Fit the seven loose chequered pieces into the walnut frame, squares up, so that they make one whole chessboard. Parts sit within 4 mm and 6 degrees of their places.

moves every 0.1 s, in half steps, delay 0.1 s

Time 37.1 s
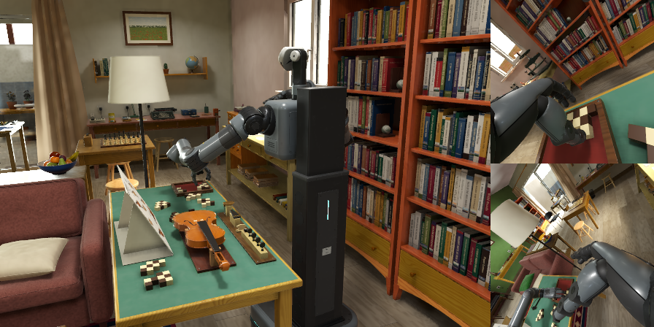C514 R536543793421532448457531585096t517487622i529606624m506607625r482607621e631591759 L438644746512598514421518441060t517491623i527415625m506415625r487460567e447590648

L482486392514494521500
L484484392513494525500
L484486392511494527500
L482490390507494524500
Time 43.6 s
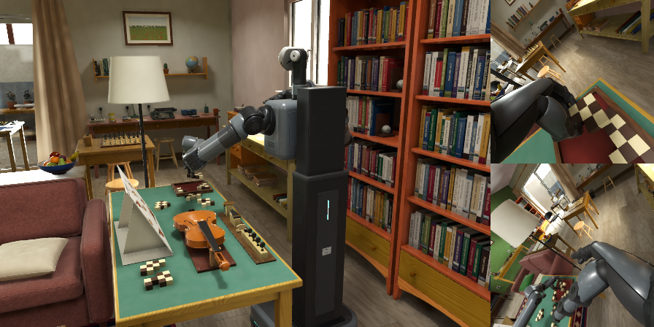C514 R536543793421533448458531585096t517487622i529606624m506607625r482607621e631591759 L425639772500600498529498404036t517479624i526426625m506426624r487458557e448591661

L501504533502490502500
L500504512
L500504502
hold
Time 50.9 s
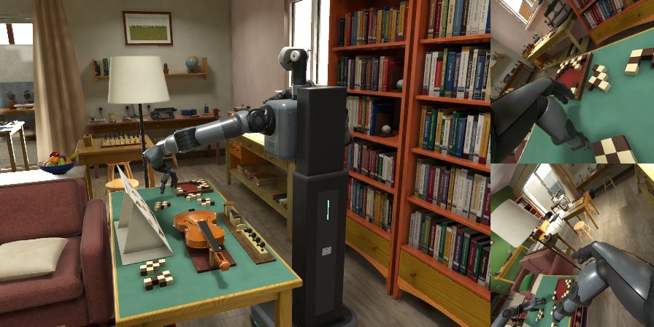C514 R536543793421532448457531585096t517487622i529606624m506607625r482607621e631591759 L401642709491600503456499410080t517502624i528405625m506405625r487460566e443564623

L474520427494526491500
L484520452497516495500
L493516476
L498510491498502500500
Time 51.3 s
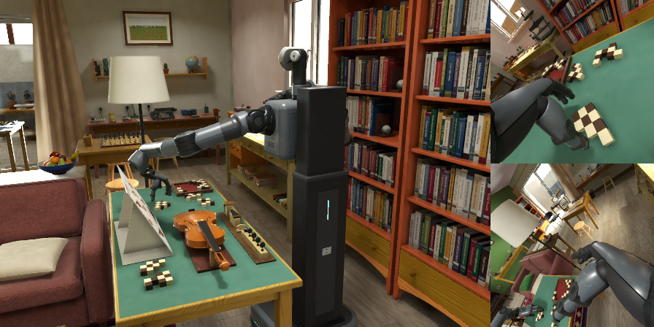C514 R536543793421533448457531585096t517487622i529606624m506607625r482607621e631591759 L395646693499600499440499420080t517502624i528405625m506405625r487460566e443568625

hold
hold
hold
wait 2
L502510500500502500500
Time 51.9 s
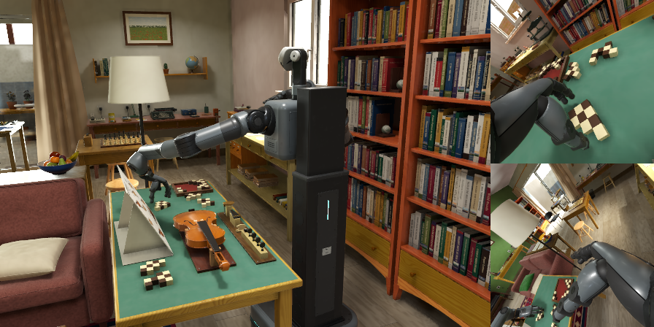C514 R536543793421533448457531585096t517487622i529606624m506607625r482607621e631591759 L395647692499600499439498421080t517502624i528405625m506405625r487460566e443569625

L502522500
L502528500
L500524500
L500518500
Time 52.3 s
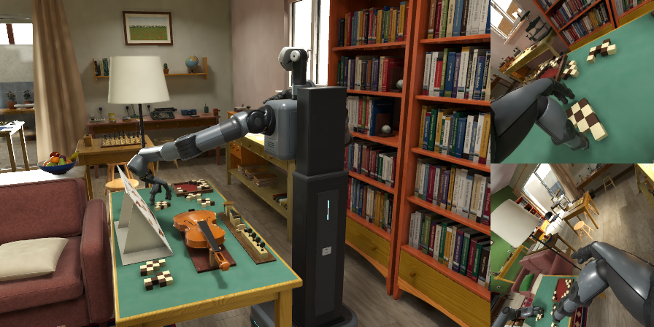C514 R536543793421533448457531585096t517487622i529606624m506607625r482607621e631591759 L395651692499600499439498421080t517502624i528405625m506405625r487460566e444572627

L500512500
hold
hold
hold
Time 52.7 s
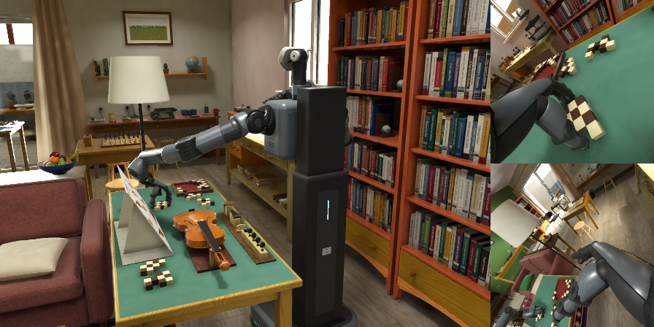C514 R536543793421532448457531585096t517487622i529606624m506607625r482607621e631591759 L395654692499600499439498421080t517502624i528405625m506405625r487460566e444573628

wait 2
Lt500495500i499506500m500506500
Lt500489500i499512500m500511500
Lt500489500i499512500m500512500
Lt500490500i500505500m500505500
Lt500501500m500504500
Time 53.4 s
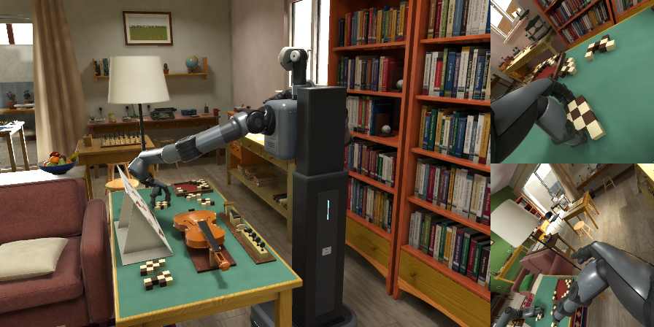C514 R536543793421532448457531585096t517487622i529606624m506607625r482607621e631591759 L395654692499600499439498421060t517493624i527416625m506416625r487460566e444573628

Lt500496500i500503500m500502500
Lt501490500i500507500m500505499r500500497
Lt501484499i499508500m500506499
Lr500500497
Lt501484499i499509500m500508499r500500497
Li499510499r500500497
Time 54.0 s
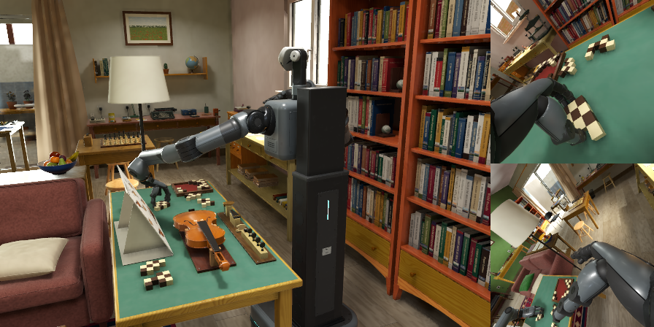C514 R536543793421532448457531585096t517487622i529606624m506607625r482607621e631591759 L395654692499600499439498421057t517491624i527417625m506417625r487460563e444573628

Lr500500497
Lt501484499r500500497
hold
hold
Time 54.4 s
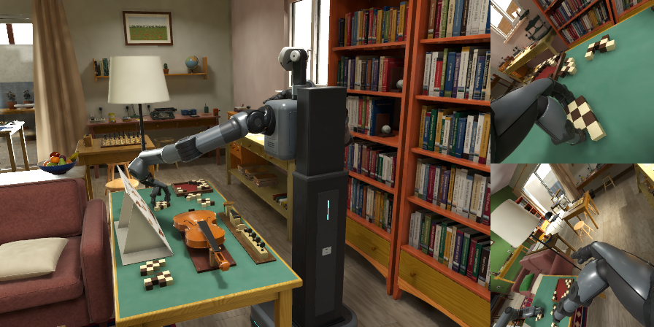C514 R536543793421532448457531585096t517487622i529606624m506607625r482607621e631591759 L395654692499600499439498421057t517491624i527418625m506418625r487460559e444573628

Lr500499498
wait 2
L500492500r500498499
L500478500
L502462511500498500500
